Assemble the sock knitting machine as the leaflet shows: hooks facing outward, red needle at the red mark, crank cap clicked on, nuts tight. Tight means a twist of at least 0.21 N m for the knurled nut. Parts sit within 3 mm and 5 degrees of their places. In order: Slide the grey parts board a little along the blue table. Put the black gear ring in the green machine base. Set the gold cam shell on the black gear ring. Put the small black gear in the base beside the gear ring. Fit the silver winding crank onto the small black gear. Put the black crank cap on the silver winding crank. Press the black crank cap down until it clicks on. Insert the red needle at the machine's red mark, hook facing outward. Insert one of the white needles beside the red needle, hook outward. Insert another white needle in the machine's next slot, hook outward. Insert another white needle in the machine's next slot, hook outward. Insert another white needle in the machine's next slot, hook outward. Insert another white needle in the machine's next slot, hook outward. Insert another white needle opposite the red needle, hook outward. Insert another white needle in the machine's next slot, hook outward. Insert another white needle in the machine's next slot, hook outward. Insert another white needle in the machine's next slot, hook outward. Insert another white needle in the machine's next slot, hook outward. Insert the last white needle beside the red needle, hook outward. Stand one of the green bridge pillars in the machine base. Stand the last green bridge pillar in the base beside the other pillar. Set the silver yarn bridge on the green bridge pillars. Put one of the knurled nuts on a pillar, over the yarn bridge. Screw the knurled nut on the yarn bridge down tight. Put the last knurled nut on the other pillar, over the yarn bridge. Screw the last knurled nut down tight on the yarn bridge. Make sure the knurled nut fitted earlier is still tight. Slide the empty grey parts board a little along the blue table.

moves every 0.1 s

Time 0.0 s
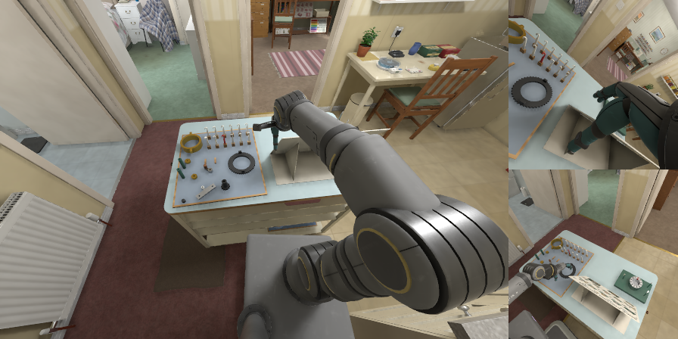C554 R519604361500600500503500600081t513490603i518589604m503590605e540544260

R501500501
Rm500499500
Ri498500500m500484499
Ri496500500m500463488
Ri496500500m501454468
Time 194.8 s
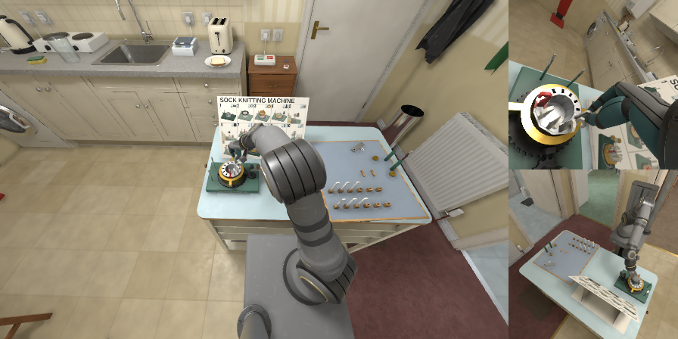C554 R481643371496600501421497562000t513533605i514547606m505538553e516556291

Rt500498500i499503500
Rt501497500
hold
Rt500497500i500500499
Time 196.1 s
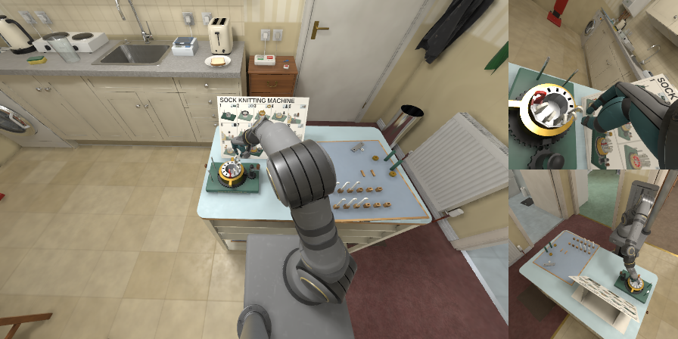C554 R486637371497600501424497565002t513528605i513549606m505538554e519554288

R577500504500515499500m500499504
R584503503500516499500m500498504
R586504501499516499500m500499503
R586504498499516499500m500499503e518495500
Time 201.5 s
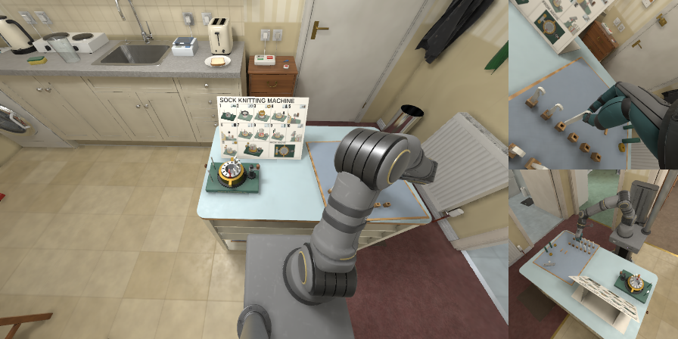C554 R609639344500600500497500600000t513534604i514544605m505537556e548554296

R467472525499490500500t501507498m500500498
R454481534499486500500
R443487541500483500500
R436489544500480500500m500501499e482498498
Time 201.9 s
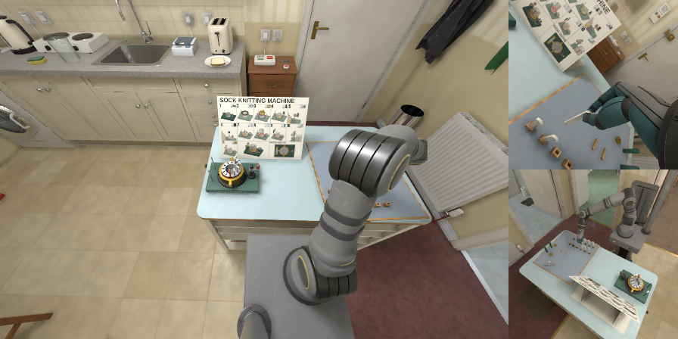C554 R596631354500600500483501599000t513533604i514544605m505537554e543551291

R432489545500479500500e482501502
R430489544500478500500e482503505
R428489542500478501500e483504506
R427489538500478501500e484505507
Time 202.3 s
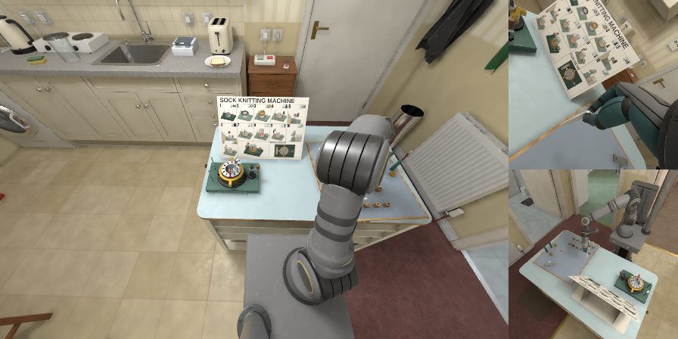C554 R574628368501600499460501592000t513533604i514544605m505538553e537552292

R425488534500478501500e484505507
R424488530501477501500e484505506
R422488525501476501500e483506506
R421487519501476501500
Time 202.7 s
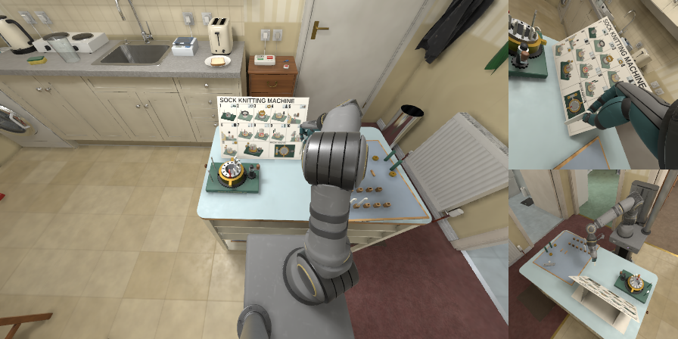C554 R549624379500600500438500579000t513533604i514544605m505538553e532554295

R420487513500476500500
R419487507500475500500
R419487501500475500500
R419488495500475501500
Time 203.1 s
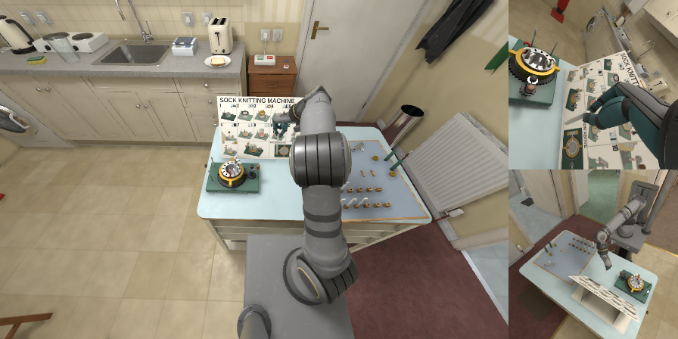C554 R523620382501600500419501558000t513534604i514544605m505538553e527555295

R419487490500476501500e481505499
R420487485500476501500
R421487482500476501500
R428490481500478501500
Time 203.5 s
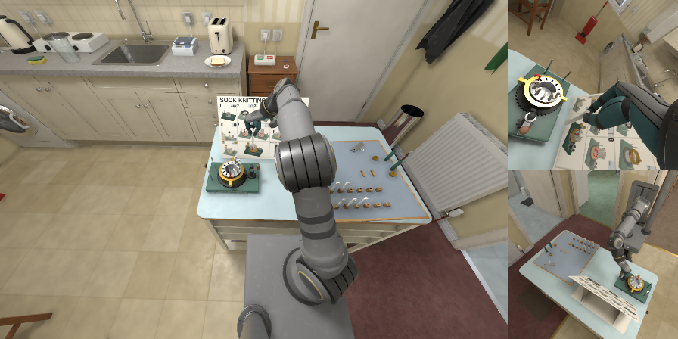C554 R496616378501600500406501534000t513534604i514544605m505538553e521557295

R438494482500481501500
R452508486500485500500
R466527489500489500500
R479541494500493500500e487511506
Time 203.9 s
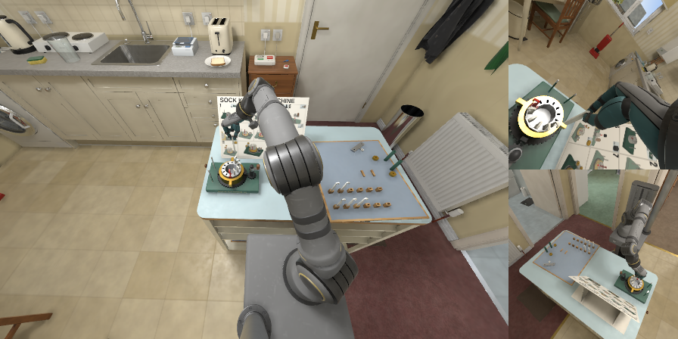C554 R478617373501600500401501516000t513534604i514544605m505538553e517559296

R490546496e489510507
R497537498e492508506
R500523499
hold
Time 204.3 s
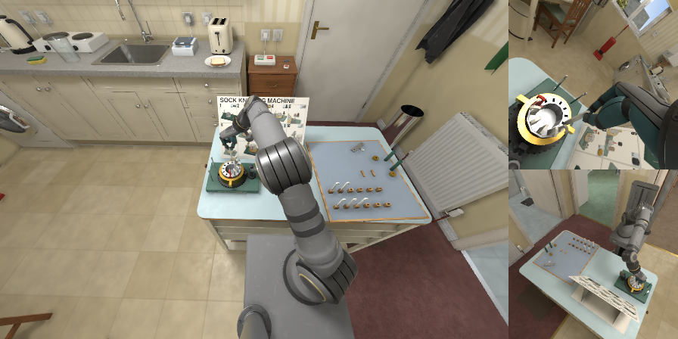C554 R475630372501600500401501513000t513534604i514544605m505538553e514562298

hold
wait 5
R502499500
hold
Rt502508497i501494498
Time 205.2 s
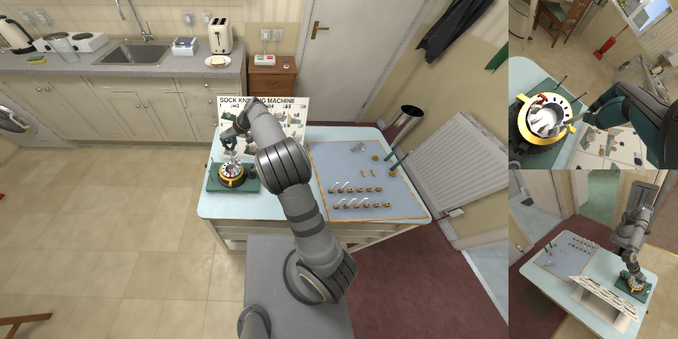C554 R476631372501600500401501513000t513534604i514544605m505538553e514562298

hold
hold
R499500501
R498501501500501500500
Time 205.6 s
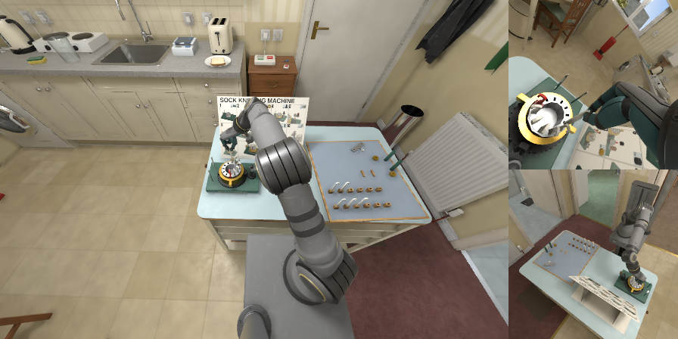C554 R476631372501600500401501513000t514534604i514545605m505538553e514562298

R498502501
R499502500
R500502500
R501502500
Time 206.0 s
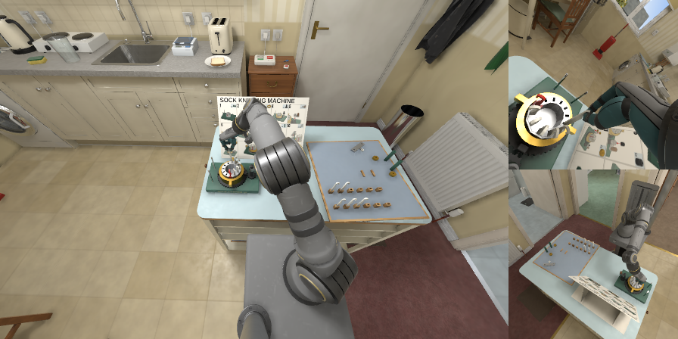C554 R475632372501600500401501514000t514534604i514545605m505538553e513562298

R501503500
R501503500
R501504500
R501504500
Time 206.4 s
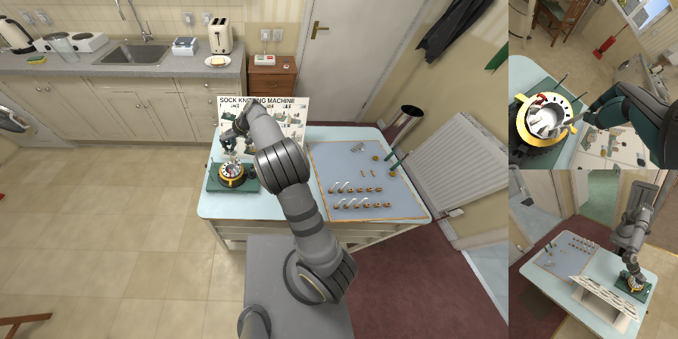C554 R475633372501600500401501514000t514534604i514545605m505538553e513563298

hold
hold
hold
R502497501
R502492500t501505498i501492497
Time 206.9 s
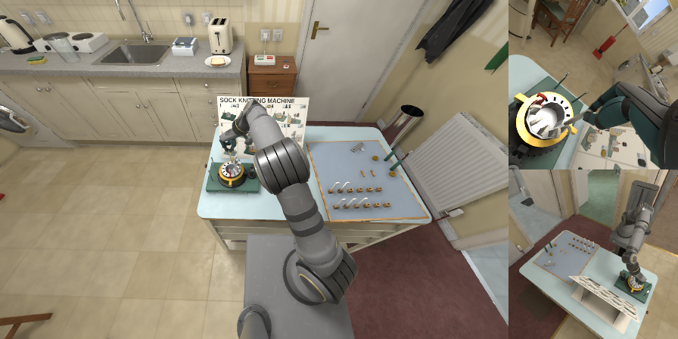C554 R475633372500600500401500514000t514535603i514545605m505538553e513563298

R502491501
R501493500
hold
hold
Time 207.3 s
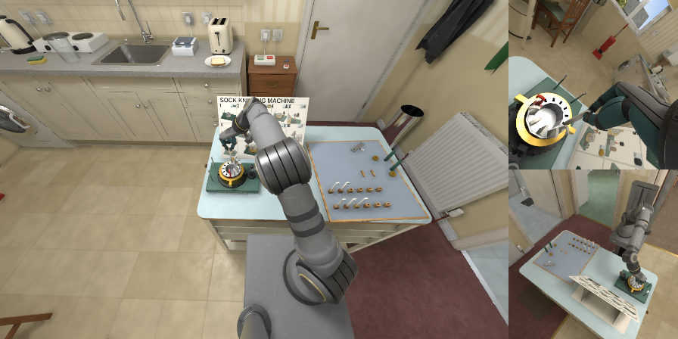C554 R475631372501600500401501514000t514534604i514544605m505538553e514562298

R501499500
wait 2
R501501500500497501500
R500502500
R500504500500497501500
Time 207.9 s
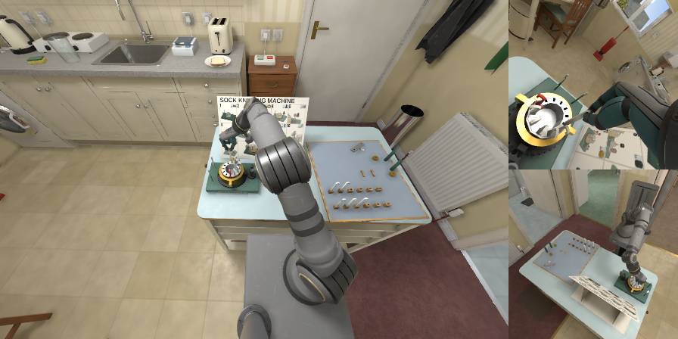C554 R475631372500600500401500511000t514534604i514544605m505538553e514562298

R501504500
R501505500
R501505500
R501505500
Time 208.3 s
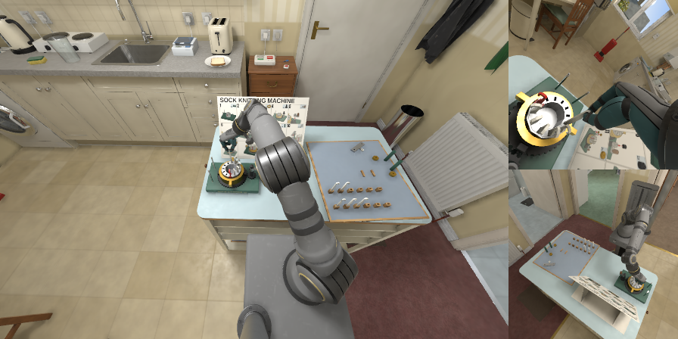C554 R475633372500600500401500510000t514534604i514544605m505538553e514563299

R501504500
hold
hold
hold
hold
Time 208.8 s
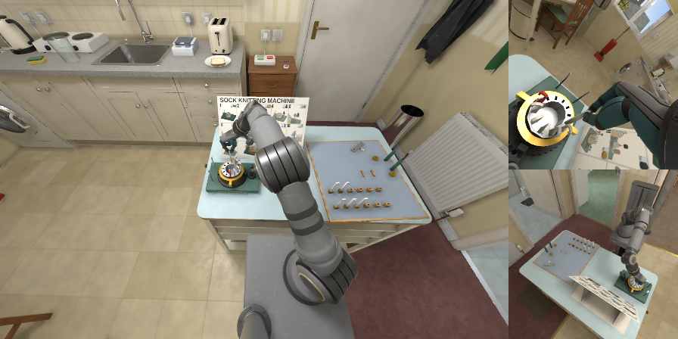C554 R475634372500600500401500510000t514534604i514544605m505538553e514563299

R502511500500500501500
R504521501499500503500
R504528501499500504500
R504525501
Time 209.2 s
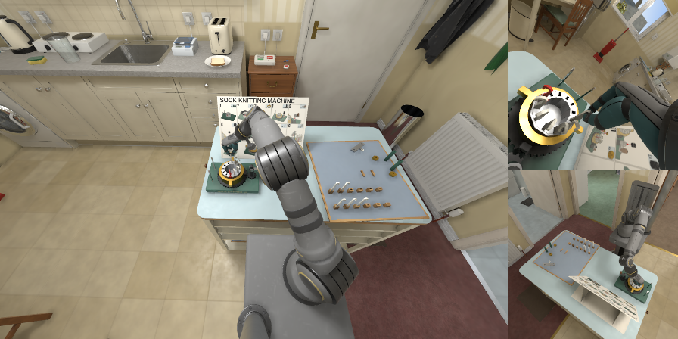C554 R475640372497600499401497510000t514534604i514544605m505538553e514565301

R502516500
R502508500
hold
R501500500
hold
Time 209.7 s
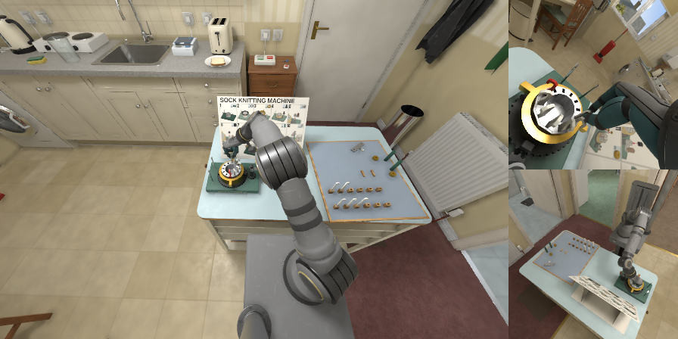C554 R476643372496600499401496510000t514534604i514544605m505538553e514566302

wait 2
Ri501494498
Rt500502499i500497499
Rt500499500i500501500
Rt500499500i500501500
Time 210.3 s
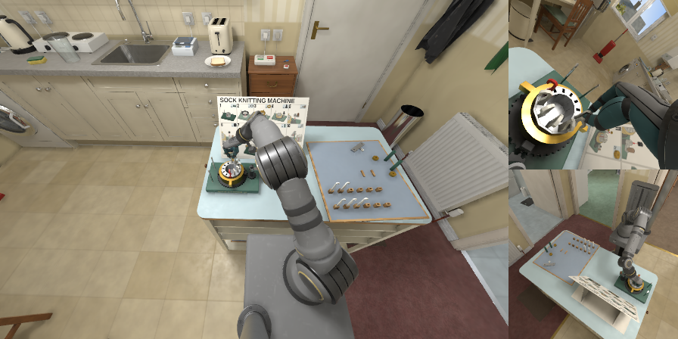C554 R476643372496600499401496510000t513533604i514545605m505538553e514566302

Rt500498500i500502500
Ri500502500
hold
hold
Rt501498501
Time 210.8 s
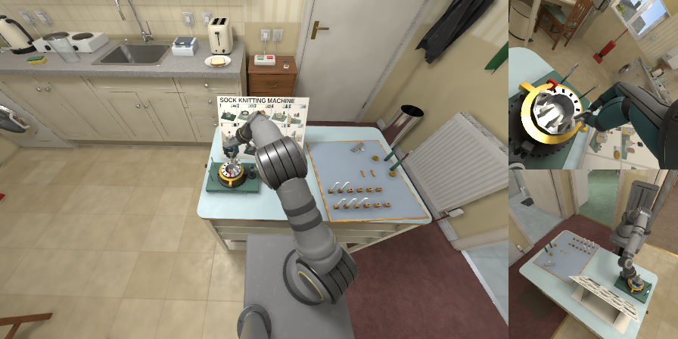C554 R476643372496600499401496510000t513532604i514547605m505538553e514566302

Rt501497501
R501499500
R501491500
R503482500500501501500t500497500
R512478501500510501500t500497500e503487487
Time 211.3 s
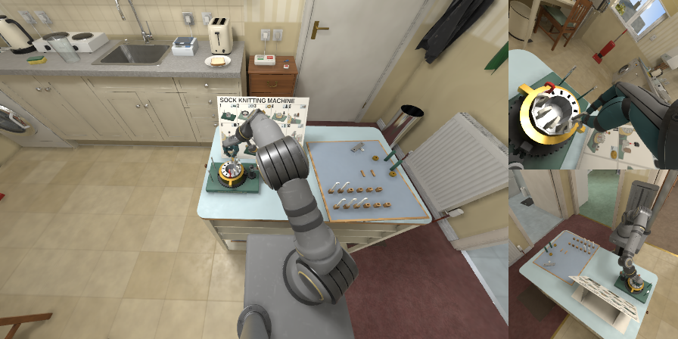C554 R476640372496600499401496511000t514530604i514547605m505538553e514565302

R524481504500522500500t499500500i500502500m500499503
R540488507500538499500i499502500m500498504
R553495508500551499500t499500500m500499506
R562500508500559499500
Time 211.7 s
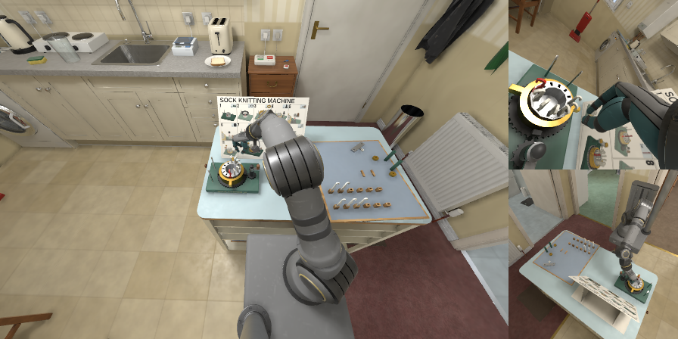C554 R488637375496600501414496551000t513530604i513549605m505536558e517558294

R567502507500563499500m500500504
R568502505500564499500m500500502e504484470
R568503503500565499500m500500502e491492474
R568504501500565499500e470504477
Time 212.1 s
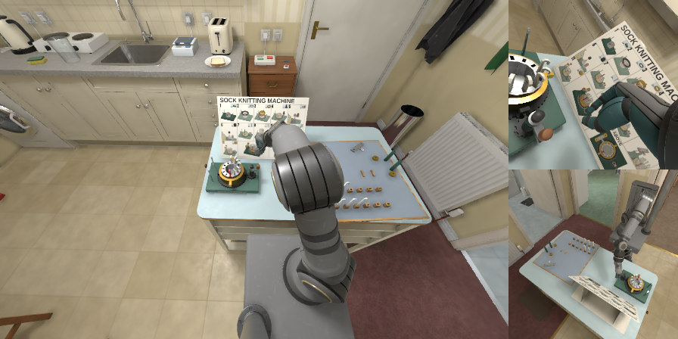C554 R510638376498600501469498595001t513529604i513549605m506536561e519552285

R568503499500565499500t500500501e447520482
R567501496500565499500
R567498492501565499500
R566498488501566498500
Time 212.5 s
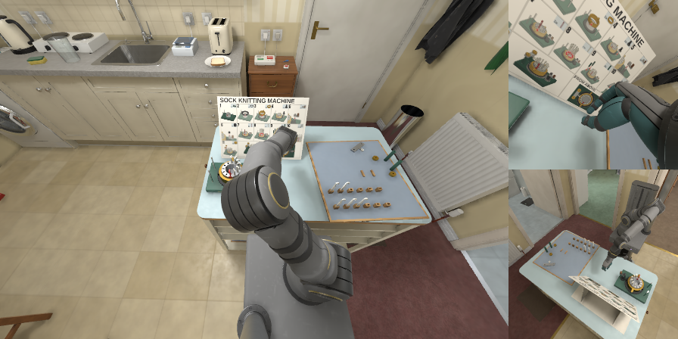C554 R532639374499600501540500592001t513529605i513549605m506536562e501561281

R567498484501566498500
R567500479500566498500
R567501475500566499500e480564535
R567503470499566499500e495555541
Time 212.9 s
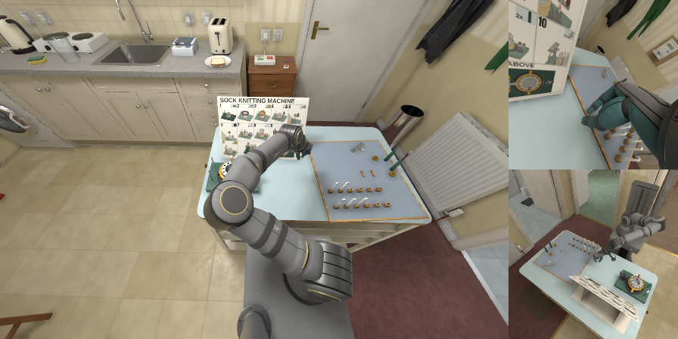C554 R553639367500600502591499541001t513529605i513549605m506536562e487582287

R567503466499566499500e509545547
R568504461498566499500e521535550
R568503457499565500500e532526552
R567503454499565500500e542519552
